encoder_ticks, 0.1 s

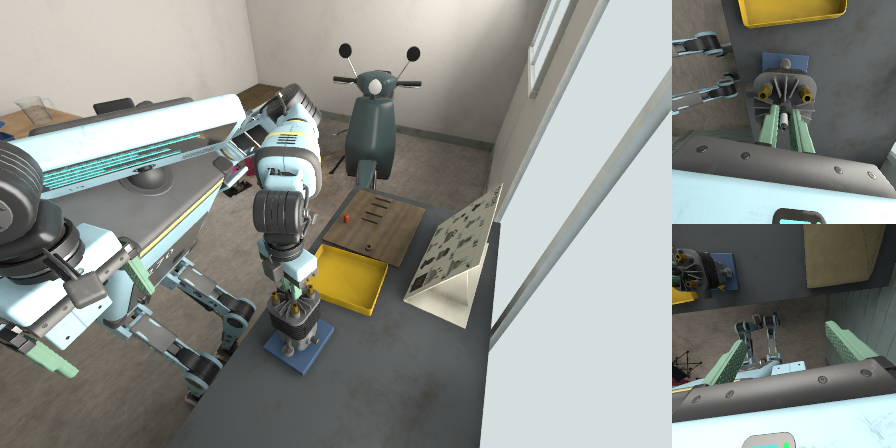R joints 28 131 47 115 -37 99 -130, 336 -272 1125, 0 0 -100, 0 -100 0, 110. L joints 157 3 -106 86 124 -81 143, 472 -46 962, 0 0 -100, 93 -38 0, 16. Torso joints 296. Base. Camera 677 -371 1484, -24 70 -67, 95 33 0
2367,3539,2581,3355,1631,3174,563,110,3833,2084,839,3021,3460,1129,3671,16,296,0,0,2048

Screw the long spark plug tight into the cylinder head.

2369,3539,2581,3354,1632,3175,564,110,3778,2098,911,3022,3394,1076,3417,13,295,0,0,2048
